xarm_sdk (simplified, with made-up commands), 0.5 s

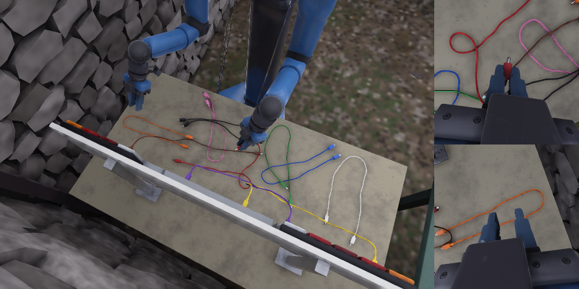R 530 -219 155, 53 0 -85, 0 -100 0, 26. L 417 215 114, 37 -18 -91, -45 -89 -1, 11. Base. Camera 743 393 1042, -27 -26 -93, -59 81 -5
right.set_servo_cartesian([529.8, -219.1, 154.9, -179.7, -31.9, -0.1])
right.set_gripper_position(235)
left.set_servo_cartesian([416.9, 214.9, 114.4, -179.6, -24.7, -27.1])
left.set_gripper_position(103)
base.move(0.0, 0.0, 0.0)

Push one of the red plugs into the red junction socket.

right.set_servo_cartesian([530.4, -219.0, 154.6, -179.8, -31.9, -0.1])
left.set_servo_cartesian([462.4, 316.7, 208.2, -178.3, -27.5, -8.7])
left.set_gripper_position(0)
base.move(-0.1, 0.0, 0.0)
